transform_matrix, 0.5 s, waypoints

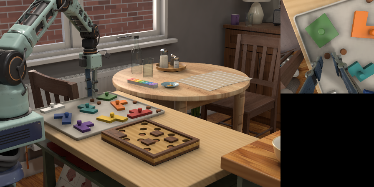R 557 326 47, -1 -1 -100, 0 -100 1, 30. Base. Camera -434 -1195 578, 62 73 -29, 76 -65 -1
matrix: 1.000 -0.004 -0.007 0.557 -0.004 -1.000 -0.008 0.326 -0.007 0.008 -1.000 0.047; gripper: 0.030
base: 0.000 0.000 0.000

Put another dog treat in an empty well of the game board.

matrix: 1.000 -0.004 -0.005 0.558 -0.004 -1.000 -0.004 0.326 -0.005 0.004 -1.000 0.030
